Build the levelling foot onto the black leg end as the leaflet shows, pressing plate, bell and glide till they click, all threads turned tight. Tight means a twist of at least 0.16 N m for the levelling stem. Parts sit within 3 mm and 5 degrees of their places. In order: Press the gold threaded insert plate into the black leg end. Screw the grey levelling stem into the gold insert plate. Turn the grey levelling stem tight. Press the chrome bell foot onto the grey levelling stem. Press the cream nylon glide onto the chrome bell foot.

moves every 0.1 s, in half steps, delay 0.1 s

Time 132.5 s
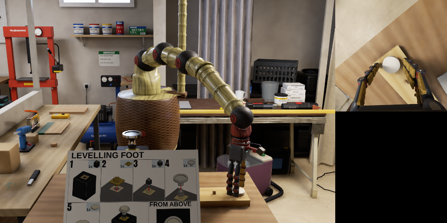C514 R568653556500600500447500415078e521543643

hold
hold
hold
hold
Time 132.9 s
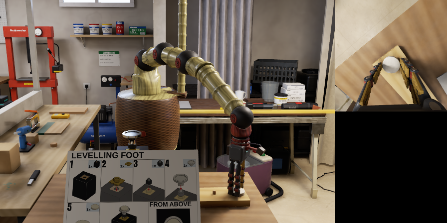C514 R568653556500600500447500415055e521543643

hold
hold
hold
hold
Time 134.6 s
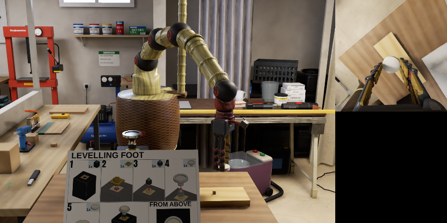C514 R550628561501600499447499415054e510511648

R400438527
R400438527
R400440527
R398442526
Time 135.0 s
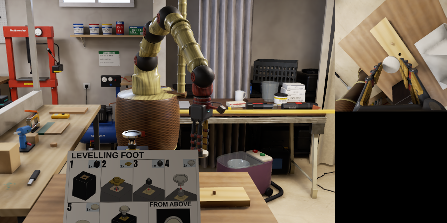C514 R527614566500600499447499415054e496490656

R397444527
R397444527
R397446527502500501500
R396452526
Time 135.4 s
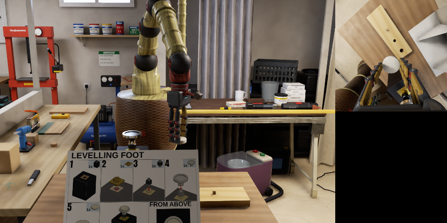C514 R509604571500600499447499415054e487481661

R394456526
R391460526502500501500
R390468528
R390478528
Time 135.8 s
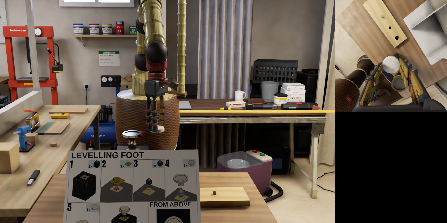C514 R487596576500600499447500415054e476473668

R403496526
R421512522
R452520513
R478518507
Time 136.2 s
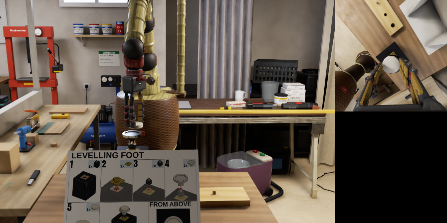C514 R467595581500600500447500415054e468470671

R495510504
R498502504
hold
hold
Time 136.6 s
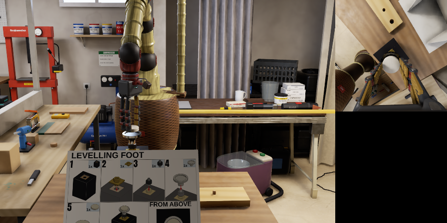C514 R464598582500600500447500415054e467471671

hold
hold
hold
hold
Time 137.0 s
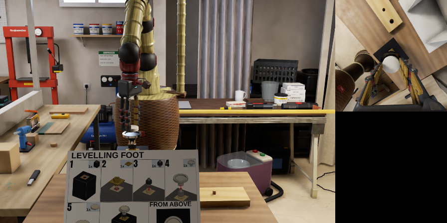C514 R464598582500600500447500415054e466471671

R499498502
R499502502
R499506502
R499506502
R499506502
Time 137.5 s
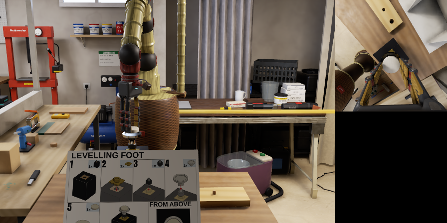C514 R464599582500600500447500415054e467471670

R499506502
R499506502
R498506504
R498504504
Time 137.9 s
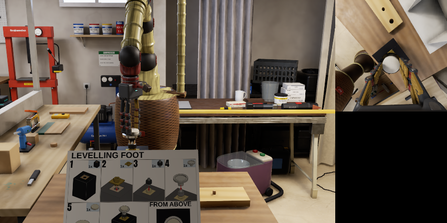C514 R464601581500600500447500415054e467472669

hold
hold
hold
R496500503501500498500
R496494503
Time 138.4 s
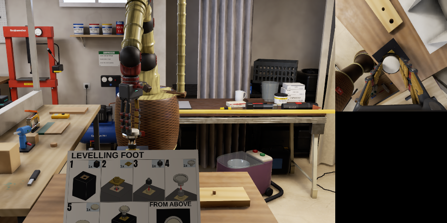C514 R465601582500600500447500415054e467473669

R498488504
R498488504
R498490504
hold
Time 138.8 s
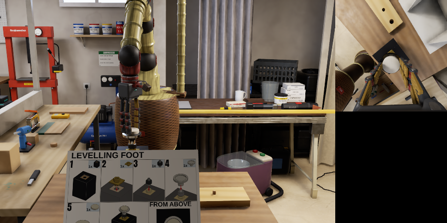C514 R464600581500600500447500415054e466472669

R498494504
hold
hold
hold
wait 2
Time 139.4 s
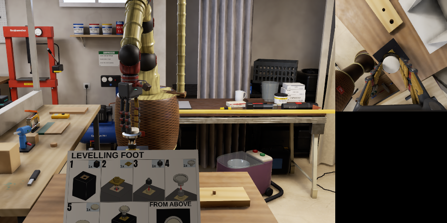C514 R464600582500600500447500415054e466472669

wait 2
R498498504
R498502504
R498506504
R499506502
R499504502
hold
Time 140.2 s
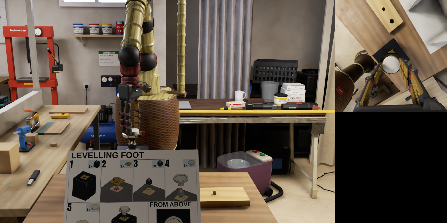C514 R464601582500600500447500415054e466472669

hold
R496500503
R496494503
R496488503
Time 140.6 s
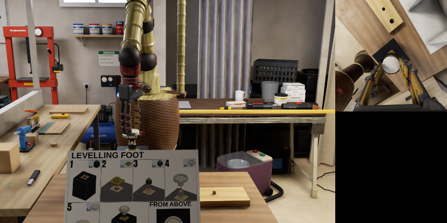C514 R465602582500600500447501415054e466473668

R496484503
R497484501
hold
hold
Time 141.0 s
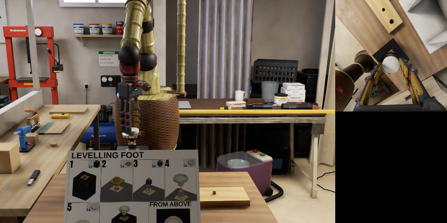C514 R464600581500600500447500415054e466472669

hold
R498496504
hold
hold
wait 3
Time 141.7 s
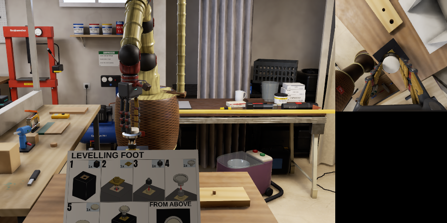C514 R464600581500600500447500415054e466472669

R498500504
R498504504
R500506504
R498506504
R498504504
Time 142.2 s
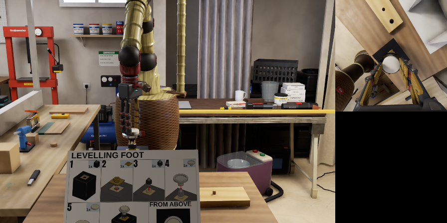C514 R465601581500600500447500415054e466472669

hold
hold
hold
R498502504
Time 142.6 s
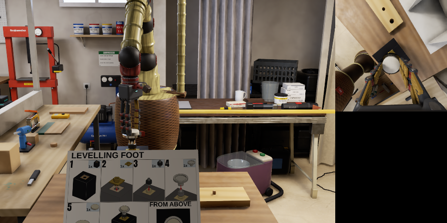C514 R465602582500600500447500415054e466473669

R497508505
R499514506
R499520506
R498526508
R498532508
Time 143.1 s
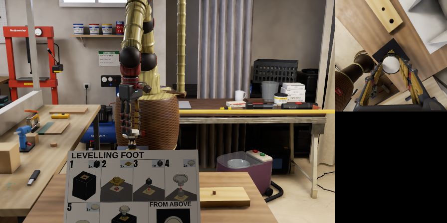C514 R465602582500600499447499415054e467473668

R498538508
R498542508
hold
R497544510
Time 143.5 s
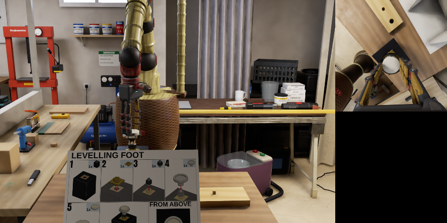C514 R465602582500600499447499415054e467474667

hold
hold
R498528508
R497514505
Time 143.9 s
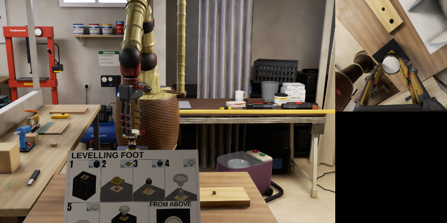C514 R465602582500600499447499415054e467474667

R498504504
R498494504
R498492504
hold
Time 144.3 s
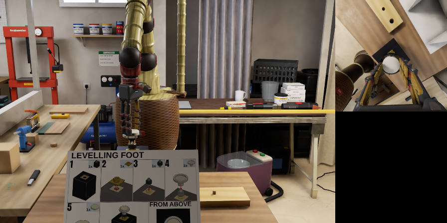C514 R465602582500600500447500415054e467473669

hold
hold
hold
R496490503500500500516
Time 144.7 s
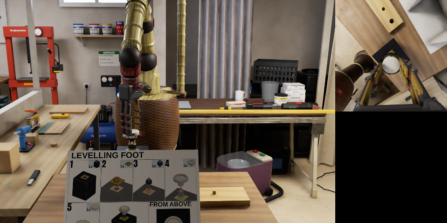C514 R465602582500600500447500415054e467473669

hold
hold
hold
R498498504
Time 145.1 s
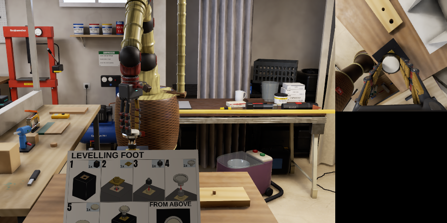C514 R464601582500600499447499415062e467472669

hold
hold
R500496504
R500490504
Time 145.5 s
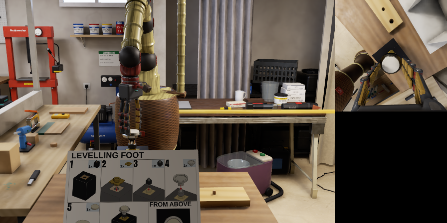C514 R464601581500600500447500415070e467472669

R497478505
R496462503500500500530
R496446503
R499434502
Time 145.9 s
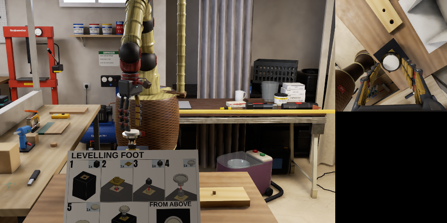C514 R464596582500600500447500415070e467471671

R499428502
R499436502
R497452501
R496472503
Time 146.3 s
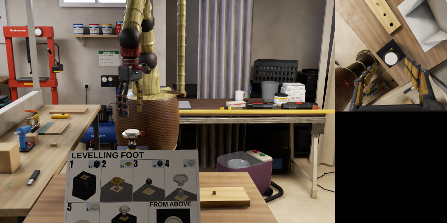C514 R465583582500600500447500415092e467466676

hold
R499494502
R499496502
hold
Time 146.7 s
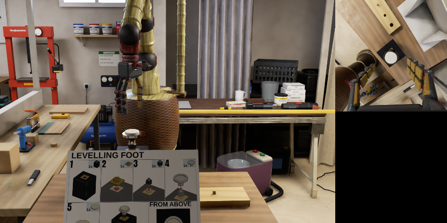C514 R464581581500600500447500415100e467465676

hold
hold
hold
hold
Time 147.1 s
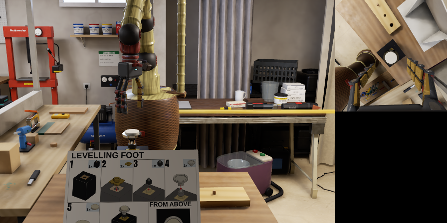C514 R464581582500600500447500415100e467465677

hold
hold
hold
hold
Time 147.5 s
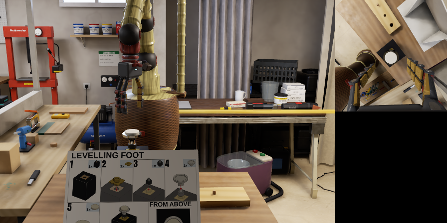C514 R464581581500600500447500415100e467465676

done
